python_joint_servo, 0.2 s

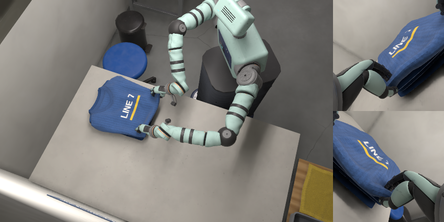R joints 123 5 -110 76 111 -103 164, 527 82 84, 16 -11 -98, 81 -56 19, 23, tips 13 21 104, 18 57 105, 4 57 105. L joints 71 69 -62 83 103 -41 2, 651 267 84, 16 -11 -98, -81 55 -19, 23, tips 12 -21 104, 18 -57 105, 3 -57 105. Torso joints 188. Base. Camera 649 785 1546, -9 -38 -92, -96 28 -2
right.servo_j([2.146, 0.079, -1.915, 1.326, 1.933, -1.791, 2.868])
right.gripper.move(0.023)
right.move_thumb(0.013, 0.021, 0.104)
right.move_index(0.018, 0.057, 0.105)
right.move_middle(0.004, 0.057, 0.105)
left.servo_j([1.231, 1.199, -1.076, 1.453, 1.793, -0.715, 0.039])
left.gripper.move(0.023)
left.move_thumb(0.012, -0.021, 0.104)
left.move_index(0.018, -0.057, 0.105)
left.move_middle(0.003, -0.057, 0.105)
torso.move(0.188)
base.move(0.000, 0.000, 0.000)

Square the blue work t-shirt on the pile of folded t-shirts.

right.servo_j([2.152, 0.077, -1.909, 1.329, 1.944, -1.794, 2.870])
right.gripper.move(0.028)
right.move_thumb(0.013, 0.018, 0.104)
right.move_index(0.018, 0.061, 0.105)
right.move_middle(0.004, 0.061, 0.105)
left.servo_j([1.237, 1.204, -1.077, 1.453, 1.806, -0.735, 0.042])
left.gripper.move(0.027)
left.move_thumb(0.012, -0.018, 0.104)
left.move_index(0.018, -0.061, 0.105)
left.move_middle(0.003, -0.061, 0.105)
